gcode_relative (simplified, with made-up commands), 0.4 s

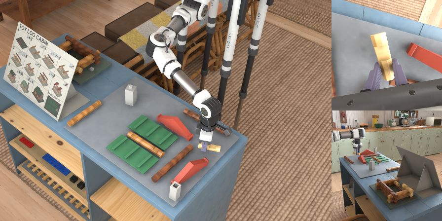R 660 437 49, -2 0 -100, 86 51 -2, 25. Base. Camera 1653 1036 1360, -55 -46 -70, -67 74 5

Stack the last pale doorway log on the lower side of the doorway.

G91 G1 X0.6 Y0.1 Z15.3 A0.0 B0.0 C0.0 S0.0
